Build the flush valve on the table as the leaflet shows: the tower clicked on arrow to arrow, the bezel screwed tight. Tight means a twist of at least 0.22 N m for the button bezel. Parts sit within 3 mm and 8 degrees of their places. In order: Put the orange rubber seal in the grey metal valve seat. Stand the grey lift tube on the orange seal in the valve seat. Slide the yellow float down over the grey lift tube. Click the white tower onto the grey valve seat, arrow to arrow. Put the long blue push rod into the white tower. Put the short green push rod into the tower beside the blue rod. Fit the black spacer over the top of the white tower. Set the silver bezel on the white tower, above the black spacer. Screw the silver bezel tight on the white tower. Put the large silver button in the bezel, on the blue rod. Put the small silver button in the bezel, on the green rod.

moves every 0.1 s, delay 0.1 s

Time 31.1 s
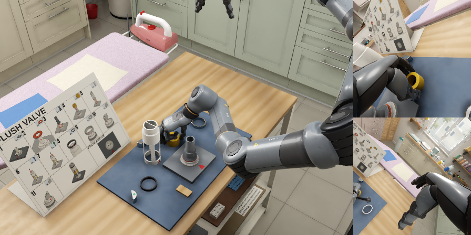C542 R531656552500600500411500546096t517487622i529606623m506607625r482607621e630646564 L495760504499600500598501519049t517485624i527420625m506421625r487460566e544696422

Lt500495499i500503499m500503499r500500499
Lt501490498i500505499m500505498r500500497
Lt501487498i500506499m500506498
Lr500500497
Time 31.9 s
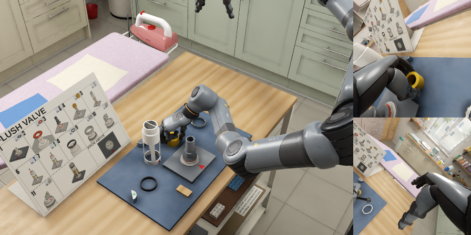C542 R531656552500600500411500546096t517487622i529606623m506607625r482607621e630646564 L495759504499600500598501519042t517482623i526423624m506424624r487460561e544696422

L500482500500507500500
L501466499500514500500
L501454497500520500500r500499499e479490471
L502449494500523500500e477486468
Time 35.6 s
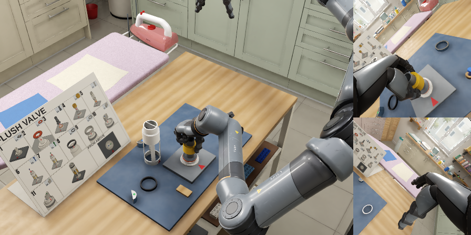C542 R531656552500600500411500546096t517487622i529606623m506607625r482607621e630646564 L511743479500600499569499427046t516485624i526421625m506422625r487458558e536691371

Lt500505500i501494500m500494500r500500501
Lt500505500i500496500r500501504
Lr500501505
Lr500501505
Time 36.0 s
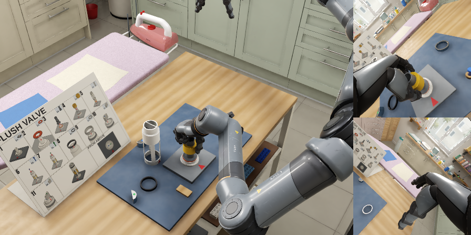C542 R531656552500600500411500546096t517487622i529606623m506607625r482607621e630646564 L511743479500600499569499427056t516489624i527416625m506417625r487459561e536691371

Lr500500504
Lr500500503
hold
hold
L500486500
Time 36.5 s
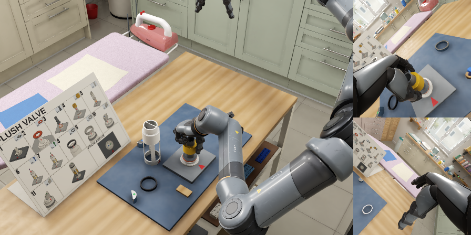C542 R531656552500600500411500546096t517487622i529606623m506607625r482607621e630646564 L511743479500600499569499427057t516490624i527416625m506416625r487460566e536691371

L500471500i500499500m500499500
L498460500500501500500e488482498
L494455500500502500500
L484457502500503500500t500501500
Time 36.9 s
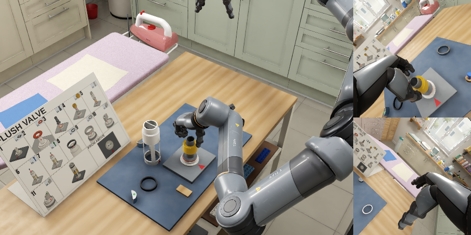C542 R531656552500600500411500546096t517487622i529606623m506607625r482607621e630646564 L510733479500600499568499427058t516490624i527416625m506416625r487460566e534687371

L473463503500503500500
L462473503500503500500
L456481504500504500500
L453487505500504500500
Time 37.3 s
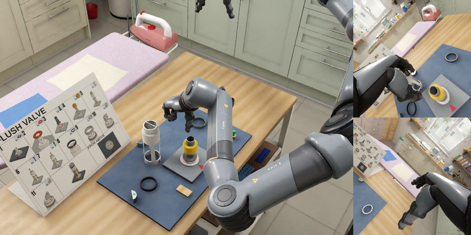C542 R531656552500600500411500546096t517487622i529606623m506607625r482607621e630646564 L499717481500600499565499424059t516491624i527415625m506416625r487460566e528679372

L455493505501503501500
L463501503501503501500
L474508502
L487507501
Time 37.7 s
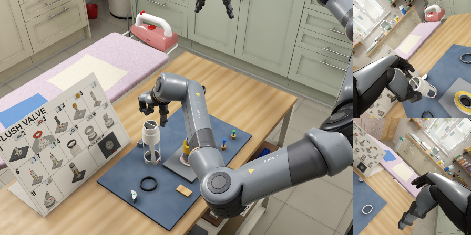C542 R531656552500600500411500546096t517487622i529606623m506607625r482607621e630646564 L480714483500600499561499420059t516491624i527415625m506416625r487460566e525674378

hold
hold
hold
L501511500
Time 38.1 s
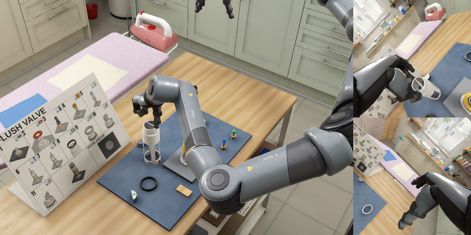C542 R531656552500600500411500546096t517487622i529606623m506607625r482607621e630646564 L477716483499600499560499420059t516491624i527415625m506416625r487460566e525675380

L501521500
L500523500e503506499
L500519499
L500510499
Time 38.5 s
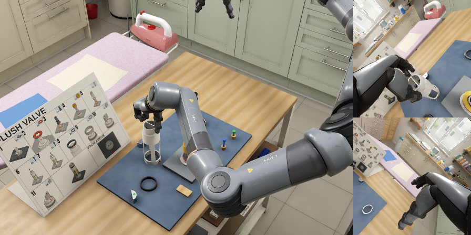C542 R531656552500600500411500546096t517487622i529606623m506607625r482607621e630646564 L477723483500600499560499420059t516491624i527415625m506416625r487460566e525677380

hold
L500500500
Lt500498500i500502500m500503500
Lt500493500i499508500m500509500
Lt500489500i499511500m500511500
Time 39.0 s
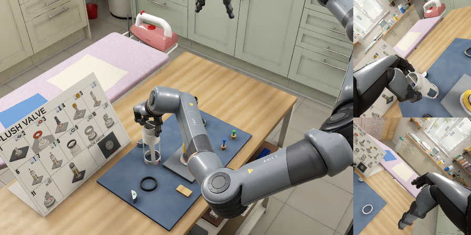C542 R531656552500600500411500546096t517487622i529606623m506607625r482607621e630646564 L477725483499600499560500420058t516491624i527416625m506416625r487460566e526678380

Li500505500m500506500
Lt500497500i500504500m500504500
Lt501497499i500503499m500503499
Lt501487497i499509498m500508497r500500498
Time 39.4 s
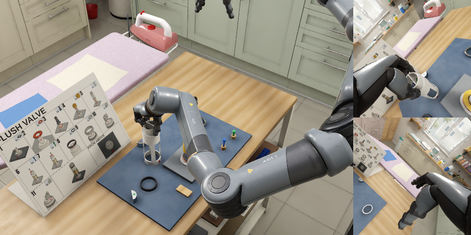C542 R531656552500600500411500546096t517487622i529606623m506607625r482607621e630646564 L477725483499600499560500420043t516484624i526424625m506424625r487460566e526678380

Lt502476495i499512498m500512496r500500497
Lt502474494i499512498
Lt502473494i499514498m500513497r500500497
Li499514497r500500497
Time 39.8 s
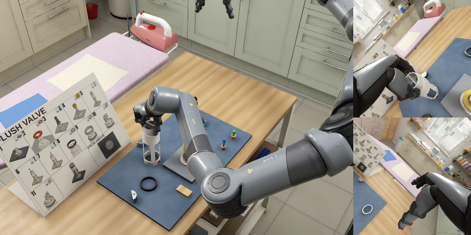C542 R531656552500600500411500546096t517487622i529606623m506607625r482607621e630646564 L477725483499600499560500420040t516482623i526426625m506426624r487459564e526678380

Lm500514496
Lt503475494i499513497m500513496r500500497
L501497500t503480496i499511498m500510497
L501484500t502482496i499509498m500509497r500499497
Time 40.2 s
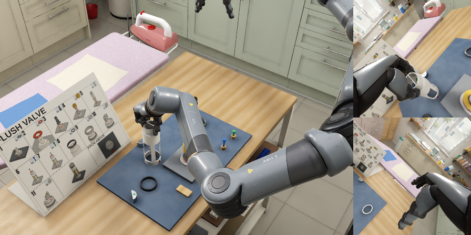C542 R531656552500600500411500546096t517487622i529606623m506607625r482607621e630646564 L477725483499600499560500420039t516482623i526426625m506427625r487459560e526678380

L501469500t502483497
L502458500500501500500m500508498r500499498
L505453500500502500500t502479496i499510498m500510497r500499499
L508452499500502500500t502476495i499512498m500511497r500499499
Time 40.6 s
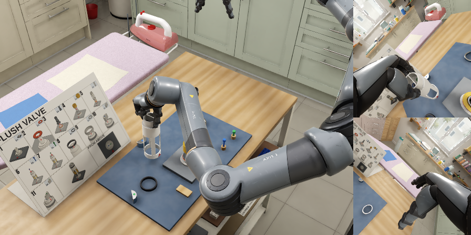C542 R531656552500600500411500546096t517487622i529606623m506607625r482607621e630646564 L478714483499600499560500420040t516483623i526426624m506427624r487458557e524674379

L512454499
L518456498500501500500
L525461498500502500500t502477495i499511498e497483494
L535473497t502479496m500510497
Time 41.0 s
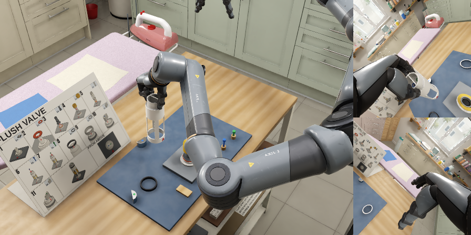C542 R531656552500600500411500546096t517487622i529606623m506607625r482607621e630646564 L483694483499600499558500419040t516483623i526426625m506427625r486457557e522667378

L543484496500502499500
L546496495t502480496i499510498
L544504496500501500500t502481496m500509497
L534512497500501500500
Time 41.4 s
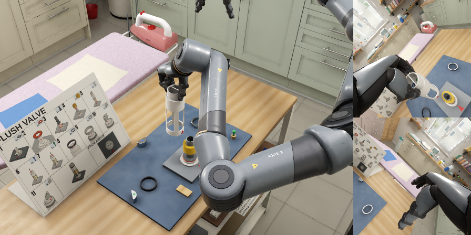C542 R531656552500600500411500546096t517487622i529606623m506607625r482607621e630646564 L500686481499600500556500417040t516483623i526426625m506427625r486457557e523664373

L523516498t502480496
L511511500499501499500t502478496m500510497
L503504500
Lt502477495i499511498m500511497
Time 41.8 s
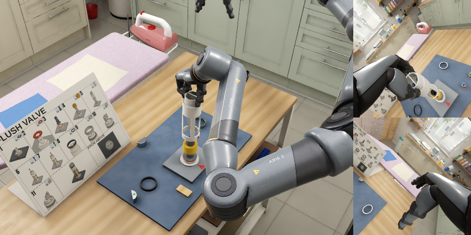C542 R531656552500600500411500546096t517487622i529606623m506607625r482607621e630646564 L511691480499600500555500417040t516483623i526426625m506427624r486457557e524667371

L500500500t502478495
L500500500t502479496m500510497
L499505499501501499500
L498510499
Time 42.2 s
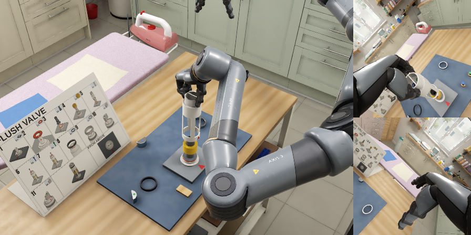C542 R531656552500600500411500546096t517487622i529606623m506607625r482607621e630646564 L511691480499600499555500416040t516483623i526426625m506427625r486457557e524667371

L498511499
L499511500t502480496i499510498
L500515500t502481496m500509497
L501519500
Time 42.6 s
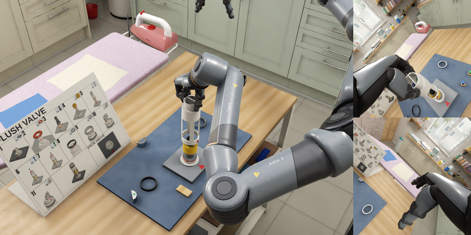C542 R531656552500600500411500546096t517487622i529606623m506607625r482607621e630646564 L510696479500600500554500416040t516483623i526426625m506427625r486457557e525669370

L501524500t502480496
L500527499t502478496i499511498m500510497
L500528499t502477495m500511497
L500528500
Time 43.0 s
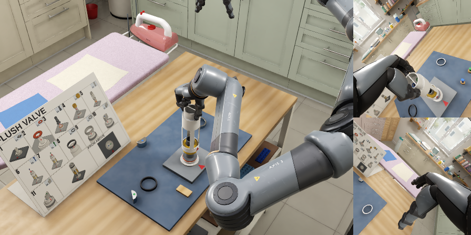C542 R531656552500600500411500546096t517487622i529606623m506607625r482607621e630646564 L510706479500600500554500416040t516483623i526426625m506427624r486457557e527674369

L501525500e504507498
L501520500
L500511500t502478496
hold
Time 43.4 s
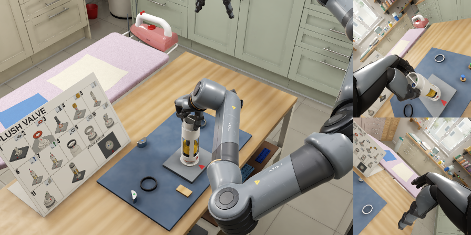C542 R531656552500600500411500546096t517487622i529606623m506607625r482607621e630646564 L510717479500600500554500416040t516483623i526426625m506427625r486457557e529677368

hold
Lt502480496i499510498m500510497
Lt502481496m500509497
Li499509498
L500502499t502482497
L500506499t502480496i499510498
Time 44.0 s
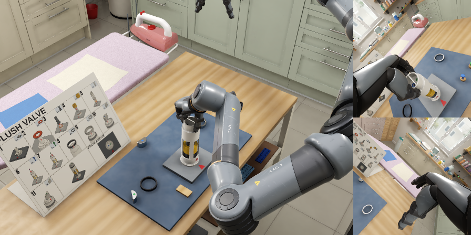C542 R531656552500600500411500546096t517487622i529606623m506607625r482607621e630646564 L510718480500600500554500416040t516483623i526426625m506427624r486457557e530678368

L500509500t502477495i499511498m500511497
L500510500t502476495i499512498
L500511499
L500515499t502476495
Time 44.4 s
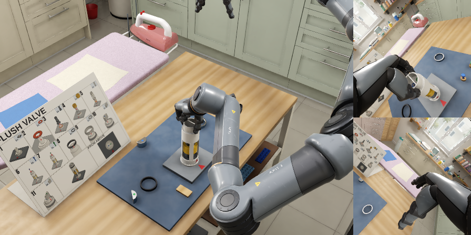C542 R531656552500600500411500546096t517487622i529606623m506607625r482607621e630646564 L510720480500600501554501416040t516483623i526426625m506427624r486457557e530679368

L500517499
hold
L500512499t503474494i499513497m500512497
L500507499t503473494
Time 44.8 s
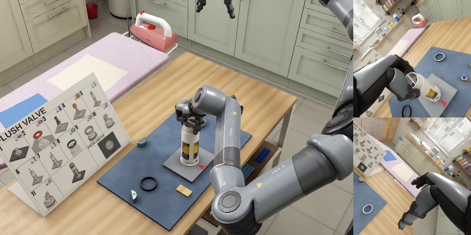C542 R531656552500600500411500546096t517487622i529606623m506607625r482607621e630646564 L510720480499600502554502416039t516483623i526427625m506427624r486457557e531679368

L500501499
L500496499
L500494499
L501494499t503475495i499512498
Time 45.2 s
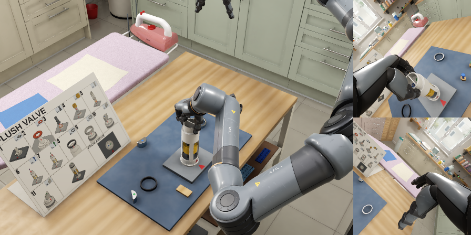C542 R531656552500600500411500546096t517487622i529606623m506607625r482607621e630646564 L510720480500600500554500416039t516483623i526427624m506427624r486457557e530679368

Lt502478495i499511498m500510497
Lt502482496i499509498m500509497
Lt501487498i499507499m500507498
L501496500t501491499i500506499m500505499
L501499500
L501500500t501495499i500503499m500503499
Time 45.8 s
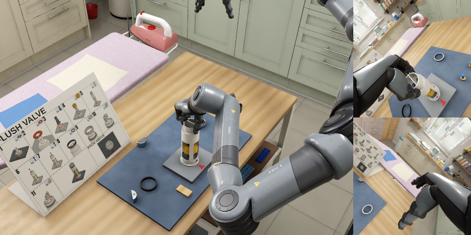C542 R530656552500600500411500546096t517487622i529606623m506607625r482607621e630646564 L510720480500600500554500416041t516484624i526426625m506427625r486457557e530679368

L501500499t500499500i500499500m500500499
Lt500501500m500499500
Lt500501500i500499500m500499500
Lt500501500i500498500m500498500
Lt500502500i500497500m500497500
Lt500507500i501492500m500491500r500501504
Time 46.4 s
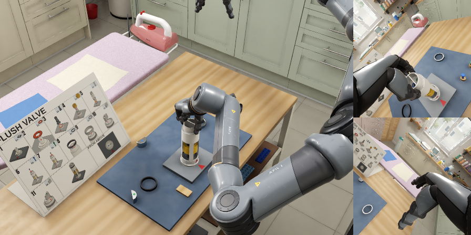C542 R531656552500600500411500546096t517487622i529606623m506607625r482607621e630646564 L510720479500600500554500416045t516486624i526423625m506424625r486457557e530679368

Lt501505500i501494500m500493500r500502506
Lr500502507
Lr500501505
Lr500500504
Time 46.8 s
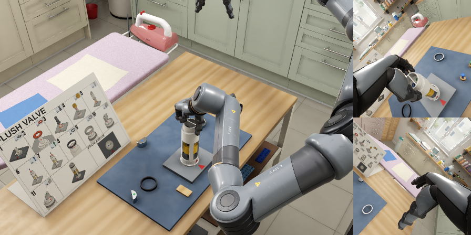C542 R531656552500600500411500546096t517487622i529606623m506607625r482607621e630646564 L510720479500600500554500416057t517491624i527417625m506417625r487460563e530679368

Lt500499500
L500500500
Lr500500501
hold
L500492500500501500500t500495500i500505500m500506500
L501477500500502500500t500489500i499511500m500511500
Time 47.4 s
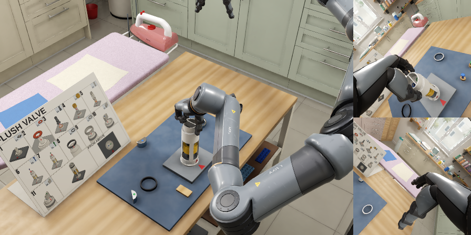C542 R531656552500600500411500546096t517487622i529606623m506607625r482607621e630646564 L510720479500600500554500416057t517490624i527417625m506417625r487460567e530679368

L511474505500505500500t500489500i499512500m500512500
L528486514500512500500t500489500i499512500m500512500
L541501521500517500500t500491500i499506500m500505500
L544513522499518500500t500497500i500504500m500504500
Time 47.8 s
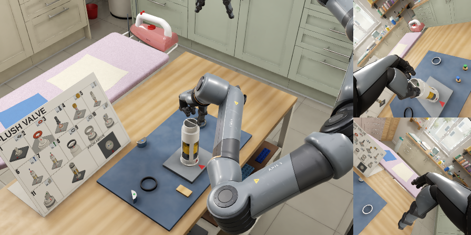C542 R531656552500600500411500546096t517487622i529606623m506607625r482607621e630646564 L516712482500600500546500411032t517479624i526430625m506430625r487460567e528676370

L542523521500518500500m500501500
L538530519500518500500t500495499i500505499m500505499r500500499
L532536515500518500500t500498500i500501500m500501500r500501500e503512513
L524542512501517500500r500501500e504511510
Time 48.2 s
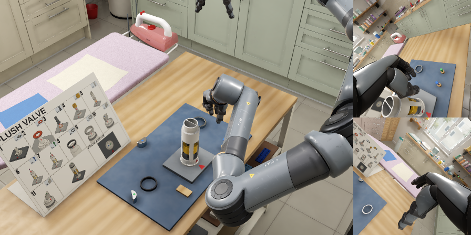C542 R531656552500600500411500546096t517487622i529606623m506607625r482607621e630646564 L534721491500600499520499402023t517474624i525434625m506434625r487460567e528682377

L517543508501516500500i500498500r500500501
L509540504500514500500
L503528501500510500500
L501512500
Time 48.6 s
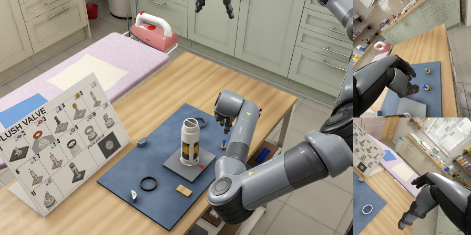C542 R531656552500600500411500546096t517487622i529606623m506607625r482607621e630646564 L542739495499600499496499400022t517473624i525434625m506434625r487460567e530686381

hold
hold
hold
L500509500
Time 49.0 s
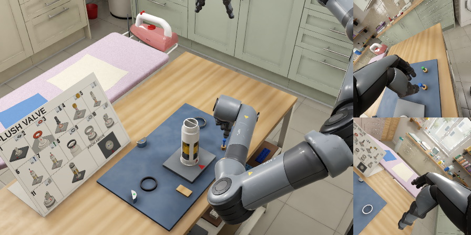C542 R531656552500600500411500546096t517487622i529606623m506607625r482607621e630646564 L543742495499600500492499400022t517473624i525434625m506434625r487460567e530687382

L500517500
L500519500
L500517500
L500515499
